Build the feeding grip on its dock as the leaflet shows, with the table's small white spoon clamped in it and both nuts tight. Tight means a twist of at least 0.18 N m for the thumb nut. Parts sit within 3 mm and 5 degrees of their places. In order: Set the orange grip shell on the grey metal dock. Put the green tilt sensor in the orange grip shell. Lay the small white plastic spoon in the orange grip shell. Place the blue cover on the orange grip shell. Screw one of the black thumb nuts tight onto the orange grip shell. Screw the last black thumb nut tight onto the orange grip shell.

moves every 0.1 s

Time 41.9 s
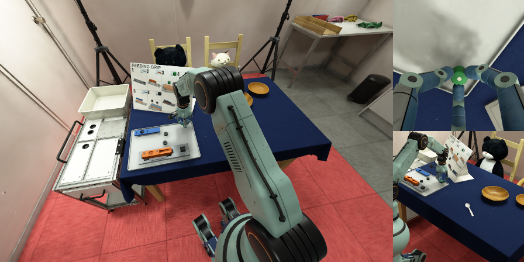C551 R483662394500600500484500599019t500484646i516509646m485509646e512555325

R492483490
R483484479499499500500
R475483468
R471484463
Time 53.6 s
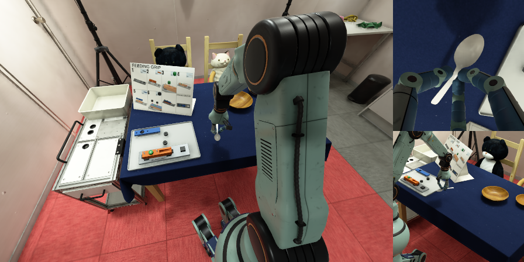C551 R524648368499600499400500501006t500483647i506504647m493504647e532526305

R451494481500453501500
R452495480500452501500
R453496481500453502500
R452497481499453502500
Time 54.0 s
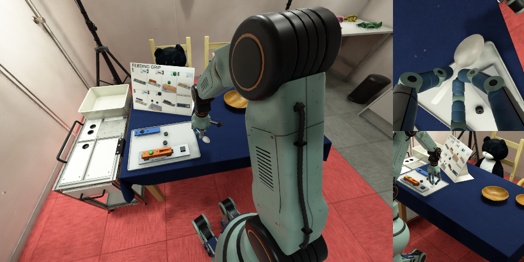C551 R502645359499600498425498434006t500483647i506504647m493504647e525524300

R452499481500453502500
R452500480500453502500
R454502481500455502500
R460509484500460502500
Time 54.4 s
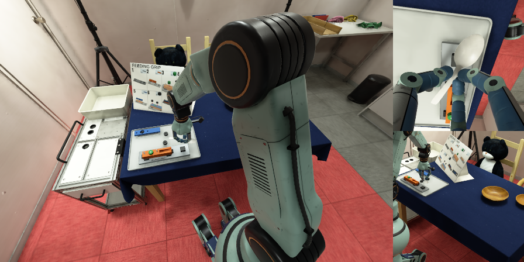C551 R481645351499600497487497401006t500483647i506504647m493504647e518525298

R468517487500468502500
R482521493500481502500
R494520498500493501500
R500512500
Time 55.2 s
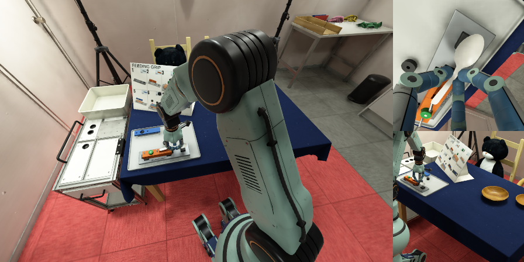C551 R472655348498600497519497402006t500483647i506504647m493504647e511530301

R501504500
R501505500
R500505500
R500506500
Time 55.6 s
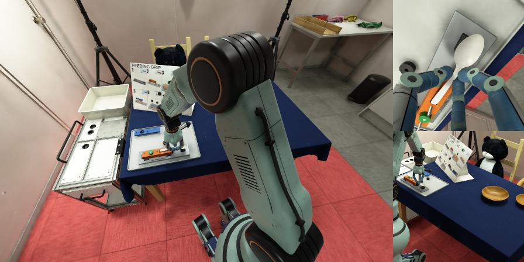C551 R472657348498600498519498402006t500483647i506504647m493504647e511531302

R500508500
R500508500
R500506500
R500503500
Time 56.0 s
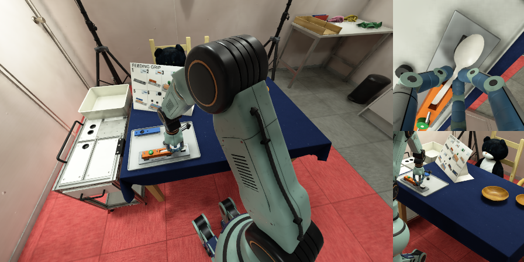C551 R472660348498600498519498402006t500483647i506504647m493504647e510532303

hold
hold
Rt500499500
hold
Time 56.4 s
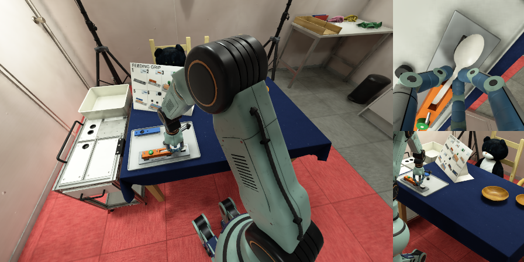C551 R472660348498600498519498402007t500482647i506504647m493504647e510532303

hold
Rt500499500
Ri498499499
Rt500499500
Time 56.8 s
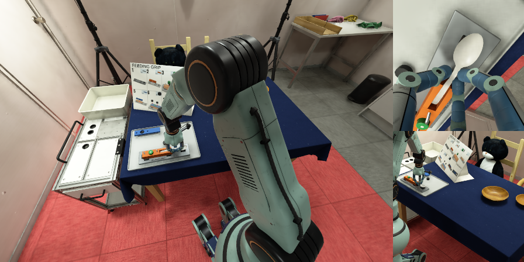C551 R472660348498600498519498402007t500481647i506503647m493504647e510532303

Rt500499500
hold
Rt500499500
Rt500499500
Rt500499500
Rt500499500
Rt500499500
R500500499t500499500
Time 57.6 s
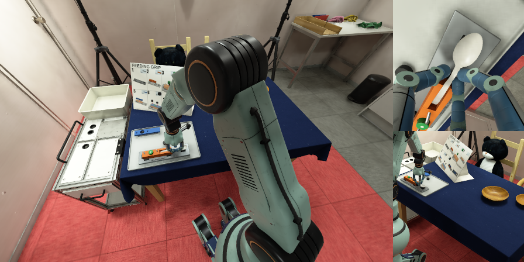C551 R472660348498600498519498402009t500478647i506503647m493504647e510532303

R500499499t500499500
R500495499t500499500
R500491500t500499500
R500487500t500499500
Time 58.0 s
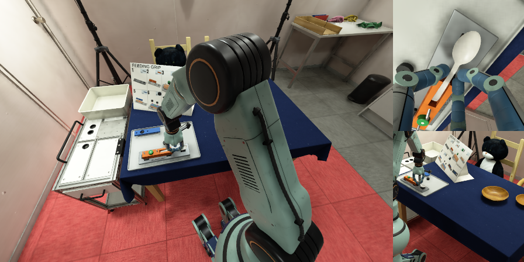C551 R472658347498600498519498402010t500477647i506503647m493504647e510531302

R500486500t500499500
R500490500t500499500
Rt500499500
Rt500499500
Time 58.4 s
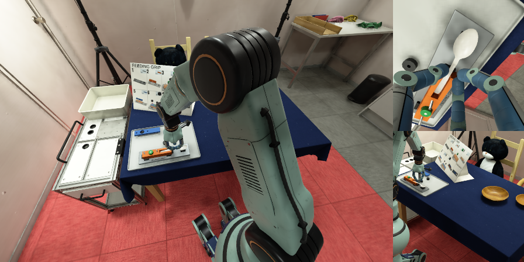C551 R472653348498600498519498402011t500476647i506503647m493504647e512529300

Rt500499500
R499500501t500504499i510506500m490507500
R490498507t500492499i522513500m479513500
R479495514t500485499i526516500m474515500
R468493522501500499500t500485500i520512500
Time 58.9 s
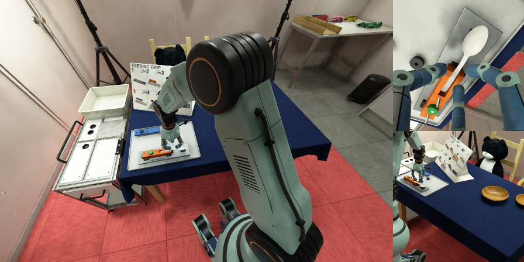C551 R468652351498600498519498402040t500469647i523513647m477513647e510531302

R460492528
R457491531
R456491532
R455492532501500500500
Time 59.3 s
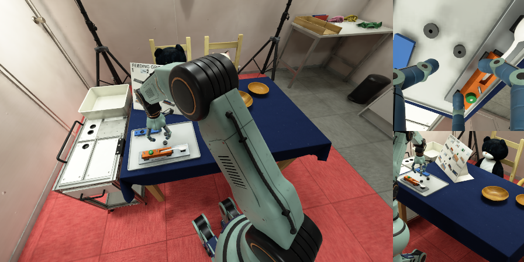C551 R450648364500600498519498402062t500461647i533519647m466519647e500543308

R456494531
R456497532
R459502529501499500500
R471511520
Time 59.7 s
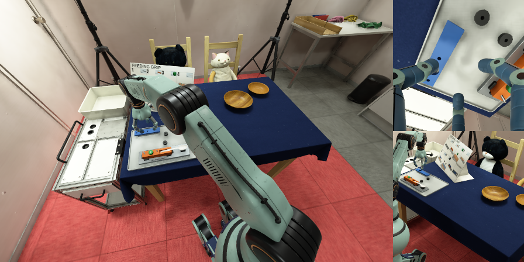C551 R431647378501600499519499402062t500461647i534519647m466519647e488565316

R485519511
R494514505
hold
R500501500
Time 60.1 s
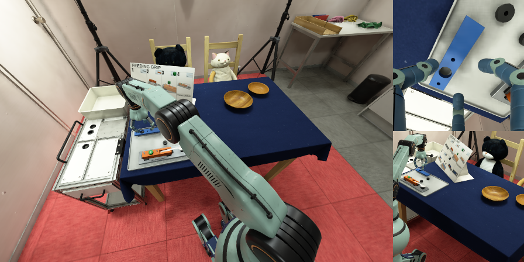C551 R427652381501600499519499402062t500461647i534519647m466519647e485575318

hold
R500501500
R500509501501501501500
R501518501
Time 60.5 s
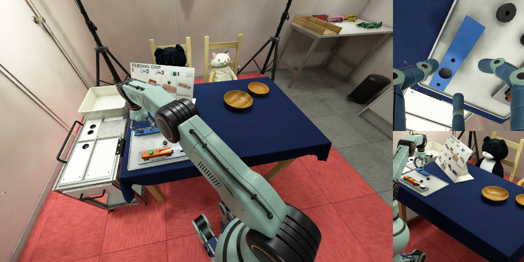C551 R427654381500600500519500402062t500461647i534519647m466519647e485575318

R501521501
R500520500
R500518500
R500515500
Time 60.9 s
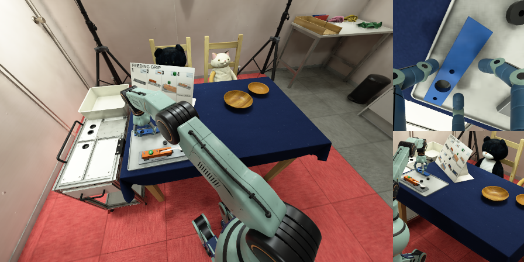C551 R427663381500600500519500402062t500461647i534519647m466519647e485578319

R500510500
hold
R500500500
hold
Rt500509500i493496500m506497500
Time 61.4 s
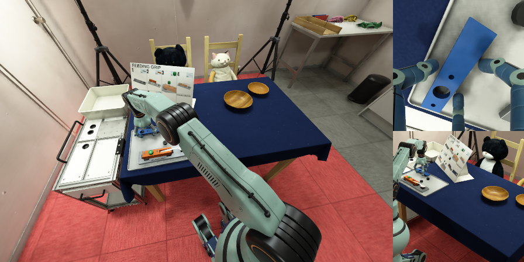C551 R427666381500600500519500402062t500461647i534519647m466519647e485579319

Rt500512500i489494500m511494500
hold
Rt500508500
Rt500511498i495496499m507495499
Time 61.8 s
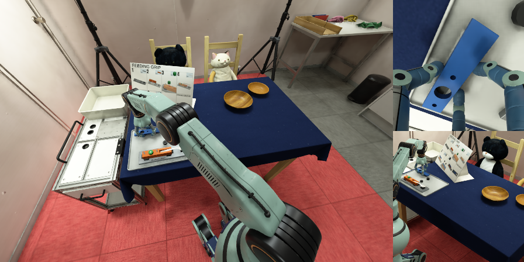C551 R427665381500600500519500402044t500469648i525516647m475515647e485579319

Rt500515496i494494498m508493498
Rt500519494i493492498m509492497
Rt500521491i493490497m508490496
Rt500524489i495489497m505489496
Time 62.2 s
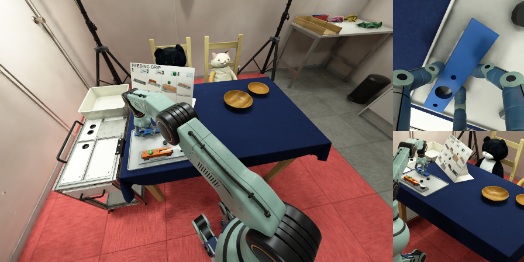C551 R427665381500600501518501402038t500470648i521515647m480515647e485579319

Rt500525488i498488496m501487496
hold
hold
Rt500502500i502497500m496497501
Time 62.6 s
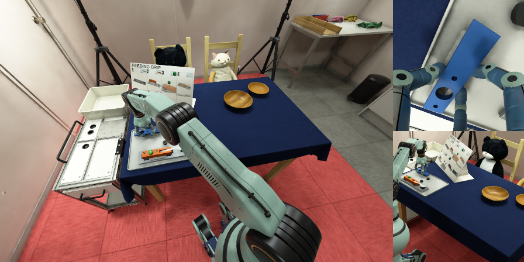C551 R427665381500600501519501402038t500472647i521516646m480516646e485579319

Rt500503500i504494501m494494501
R500496500t500505500i505492501m492491502
R500489499t500509498i506489500m492489500
R504484495t500514496i504489499m495489499
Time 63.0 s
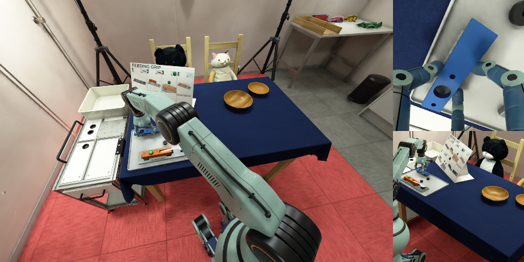C551 R427663381500600500518500402045t500468649i525513648m473513648e485578319

R509481489t500519493i501489498m500490497
R517480478
R525481467
R531481460
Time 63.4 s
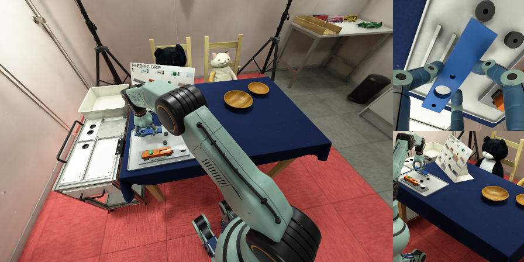C551 R434655371499600501518501402045t500469648i526513648m472513647e491558313

R532481459500500499500t500508497i495501498m508501498
R531483458t500512496i493501497m513501498
R530486458t500515494i490501496m516500497
R531491459t500516494i490496496m514495496
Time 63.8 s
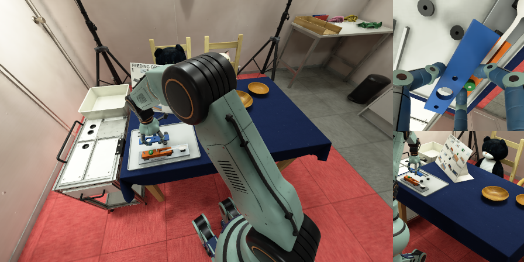C551 R448648353500600502519502402039t500473647i521518646m481519646e501537302

R531498460t500516494i493491497m508489497
R523508470i498485498m500485497
R512515484
R504512493
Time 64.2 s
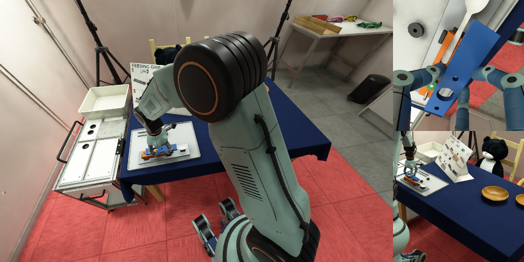C551 R457650340500600501519501402034t500473647i518516645m485517645e506529296

R501505498t500501500i508494502m486493502
Rt500503499i513492502m481495502
Rt500506499i515493503m479496503
R499500501t500512496i513492501m482495500
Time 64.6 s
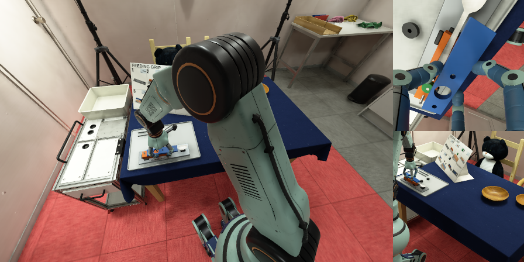C551 R458651339500600501519501402048t500468648i528513648m470515648e506530296

R492500503501500499500t500516495i505492500m492493500
R485501505501500498500t500520492i495492497m503492498
R482502506501499497500
R483502506502499497500
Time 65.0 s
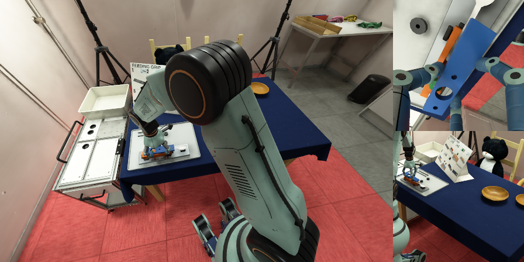C551 R453652341503600502519501402054t500471647i532515649m463516648e502533298

R487501505t500504499
R492500503t500506499m505491498
R496501501t500508499i496490497
R498502501t500514497i496492498m504493498
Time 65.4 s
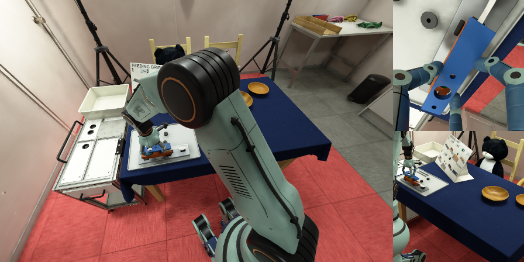C551 R449652343505600503520502402054t500468648i532513648m464514648e499535298

R499503500t500519495
R500504500t500523492
R500504500
R500504500
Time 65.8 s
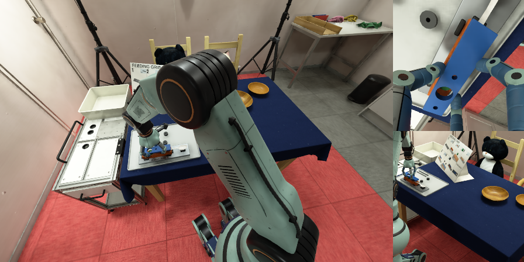C551 R448654343504600503520502402053t500472648i531516648m463517648e499536299

hold
Rt500502498
R500500500500500499500t500503497
Rt500505496
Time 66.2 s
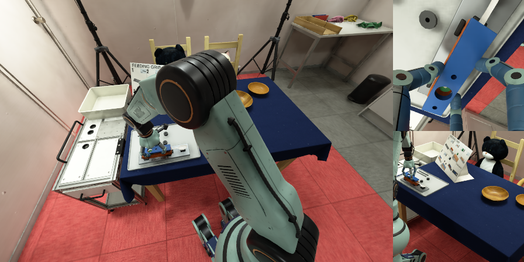C551 R448655343505600503519502402054t500468648i531514648m464515647e498536299

Rt500511495
Rt500517494
R500497500t500521493
R501494500
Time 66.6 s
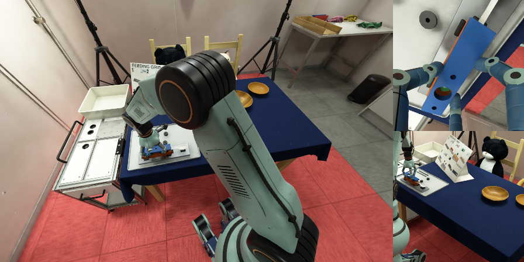C551 R448654343505600503519502402053t500470646i531514648m464515647e498536299

R507493497
R515494493499501498500t500504501
R519495491498501498500t500506501
R519496491498501498500t500508501
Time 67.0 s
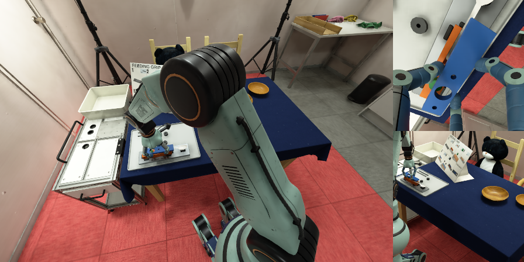C551 R454652341507600502519501402054t500468648i531513648m464514647e502533297

R514497494t500514497
R506499498499500499500t500519494
Rt500521491
hold
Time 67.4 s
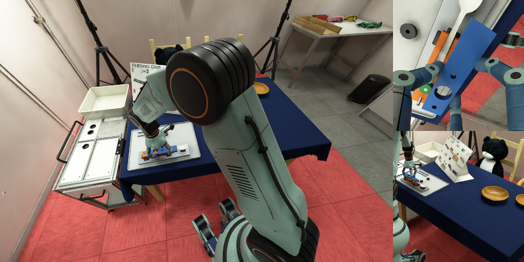C551 R457651339508600500518499402053t500470649i531515648m464515647e503531296

hold
R494500502501500500500t500503498
R486501506502500500500t500504497
R483502508503500500500t500506496
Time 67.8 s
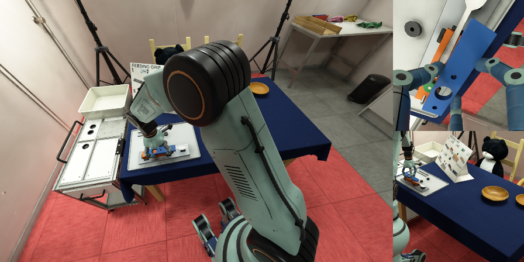C551 R454651340508600502518500402054t500469648i531514648m464515647e502533297

R483502507503499500500t500512494
R486502505t500517493
R492501504501500500500t500521493
R496501502
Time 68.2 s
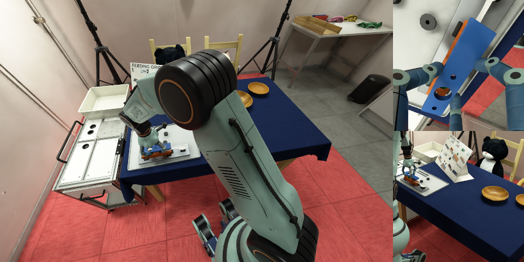C551 R449652343508600504519503402053t500469646i531514648m464515647e498536298

R498502501501500501500
R499503500t500503501
R500503500t500504501
R500504500t500506501
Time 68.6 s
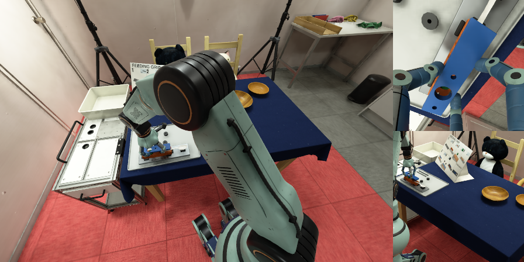C551 R448653343508600506519504402054t500468648i531513648m464514647e498536298

R500504500t500513498
R500503500t500519495
Rt500523491
hold
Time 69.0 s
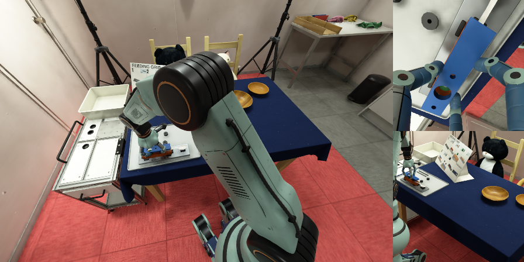C551 R448654343508600506519504402053t500470649i531514648m464515647e497537299

hold
hold
hold
hold
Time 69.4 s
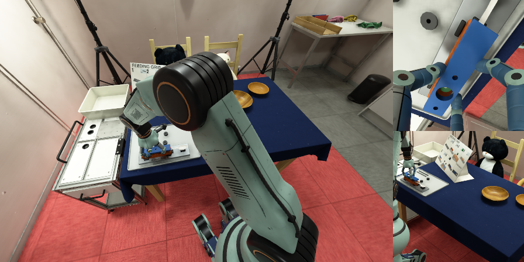C551 R448654343508600506519504402052t500472648i531517648m464517648e497537299

R500503501497500499500
R500505501495500499500
R500506501497500499500
R500506500
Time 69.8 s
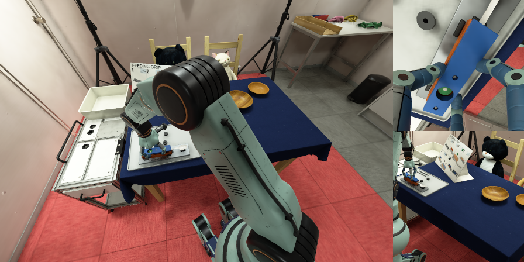C551 R448656343509600501519499402052t500472648i531517648m464517648e496539300

R500506500
R500505500
R500503500
hold
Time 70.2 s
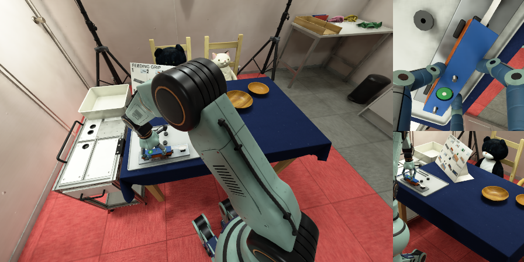C551 R448658343509600501519499402052t500472648i531517648m464517648e495540301

hold
Rt500487500i506504500m501500500
Rt500484499i511506500m501500500
Ri512507500m499500500
Rt500486499i506504500m499500500
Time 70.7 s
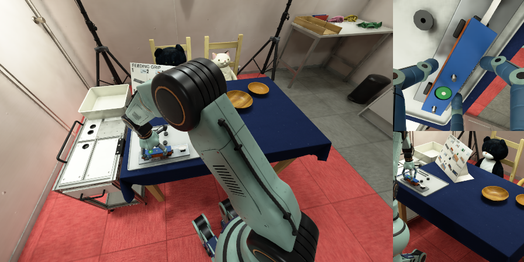C551 R448658343509600501519499402068t500459647i539521648m465517648e495540301

Rt500496500i498499500
Rt500501501i495497500
Rt500504501
hold
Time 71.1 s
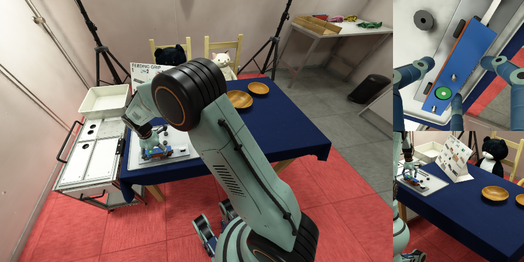C551 R448658343509600501519499402068t500456647i537520648m464517648e495540301

Ri498499500
Rt500501500
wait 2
R500496499
R500492497
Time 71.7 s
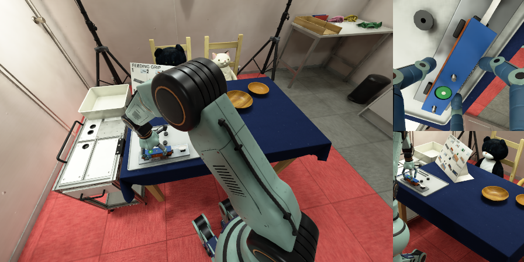C551 R448658343509600501519499402066t500458647i536519648m464517648e496540301

R500485498m500501500
R500482499i500501499m500502500
R500487500t500501499m500503499
hold
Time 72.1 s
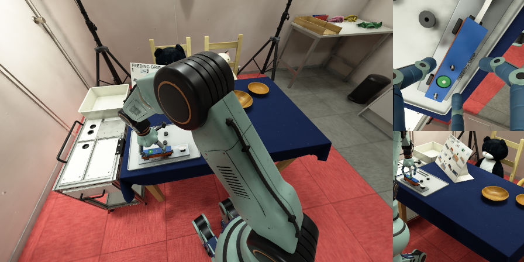C551 R448651343509600501519500402066t500458647i535520648m464519647e498537299

Ri500501499
Rm500501500
R501500501t500506500i493496499m506498500
R503498508500500501500t500512500i489494500m511495500
R505495518499499502500t500512500i490494500m511494500
